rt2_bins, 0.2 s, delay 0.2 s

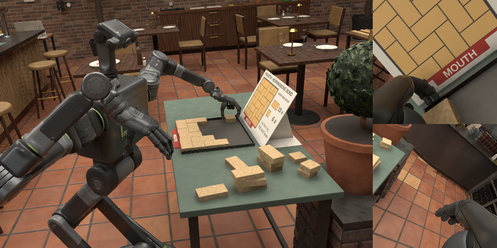R 330 -289 350, 0 0 -100, 94 35 0, 96, tips 15 -12 123, 21 106 124, 4 106 125, -13 107 122, -28 104 102. L 237 725 32, 7 3 -100, -86 -50 -7, 64, tips 15 -6 125, 24 -85 125, 7 -85 125, -10 -41 63, -22 -40 57. Base. Camera 784 -969 783, -40 82 -41, 91 41 -7

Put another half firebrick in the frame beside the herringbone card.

0 128 128 128 128 128 128 0 128 128 128 128 128 128 128 128 128 128 128 128 128 128 128 132 130 128 128 128 128 89 128 128 128 128 128 128 128 128 128 128 128 128 128 128 128 128 128 128
